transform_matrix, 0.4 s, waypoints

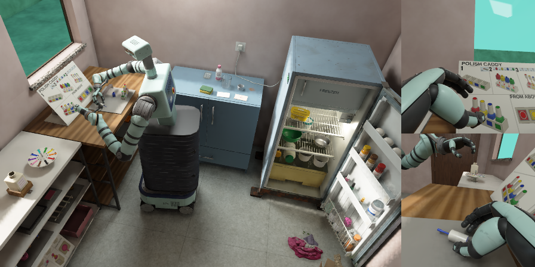R 520 -220 790, -50 42 -76, 49 86 15, 26, tips 13 20 104, 20 59 105, 5 59 105. L 545 28 929, 39 -81 -45, -86 -13 -50, 37, tips 13 -14 104, 18 -64 105, 4 -64 105. Base. Camera -283 1532 2125, 2 -74 -67, -100 -5 3
right matrix: -0.714 0.490 -0.501 0.520 0.296 0.859 0.418 -0.220 0.635 0.151 -0.758 0.790; gripper: 0.026; thumb: 0.013 0.020 0.104; index: 0.020 0.059 0.105; middle: 0.005 0.059 0.105
left matrix: -0.342 -0.857 0.386 0.545 -0.577 -0.132 -0.806 0.028 0.741 -0.499 -0.450 0.929; gripper: 0.037; thumb: 0.013 -0.014 0.104; index: 0.018 -0.064 0.105; middle: 0.004 -0.064 0.105
base: 0.000 0.000 0.000

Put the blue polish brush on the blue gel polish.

right matrix: -0.714 0.489 -0.501 0.516 0.295 0.859 0.419 -0.216 0.635 0.152 -0.757 0.784; gripper: 0.027; thumb: 0.013 0.021 0.105; index: 0.020 0.060 0.105; middle: 0.005 0.060 0.105
left matrix: -0.347 -0.853 0.390 0.545 -0.576 -0.135 -0.806 0.027 0.740 -0.504 -0.445 0.930; middle: 0.004 -0.063 0.105
base: 0.000 0.000 -0.001
